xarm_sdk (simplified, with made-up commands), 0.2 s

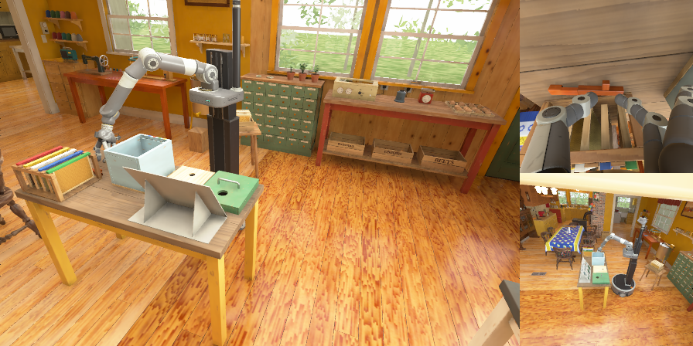R 745 -247 70, 45 9 -89, -7 100 7, 29, tips 0 -27 176, 30 122 159, 0 25 178, -30 125 157. Base. Camera 1518 1308 844, -75 -44 -49, -53 85 4
arm.set_servo_cartesian([744.6, -247.1, 69.7, 175.8, 27.1, -177.9])
arm.set_gripper_position(162)
arm.move_thumb(0.0, -27.2, 175.8)
arm.move_index(30.3, 122.2, 159.3)
arm.move_middle(0.0, 25.1, 178.2)
arm.move_ring(-30.3, 124.6, 157.1)
base.move(0.0, 0.0, 0.0)

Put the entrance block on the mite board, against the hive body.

arm.set_servo_cartesian([749.0, -245.7, 60.6, 175.8, 27.1, -177.9])
arm.set_gripper_position(163)
arm.move_thumb(0.0, -27.4, 175.8)
arm.move_index(30.3, 125.3, 156.2)
arm.move_middle(0.0, 25.2, 178.2)
arm.move_ring(-30.3, 125.6, 156.8)
